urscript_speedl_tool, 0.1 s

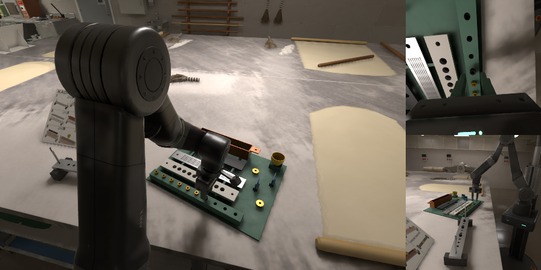R 12 598 443, -11 99 6, -52 -1 -86, 32. Base. Camera 677, 0 61 79, 100 0 0

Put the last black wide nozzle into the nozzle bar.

speedl(in_tool([0.000, 0.000, 0.000, 0.00, 0.00, 0.00]), a=5)
rq_move(182)
set_base([0.000, 0.000, 0.00])
